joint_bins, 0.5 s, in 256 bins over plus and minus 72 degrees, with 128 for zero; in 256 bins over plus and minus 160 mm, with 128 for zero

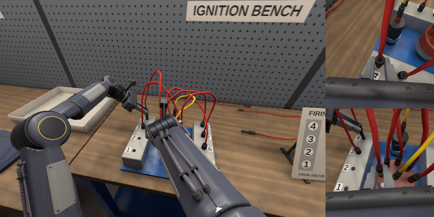R joints 74 -39 101 108 2 32 26, 447 13 1033, 71 6 -70, 9 -100 0, 14. L joints 5 43 14 56 15 74 -80, 621 101 998, 11 -70 -71, -99 -15 0, 19. Torso joints 404. Base. Camera 60 2 1432, 80 1 -60, 1 -100 0

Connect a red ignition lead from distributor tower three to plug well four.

129 127 129 130 129 126 128 1 129 128 128 131 128 125 126 0 128 128 128 128
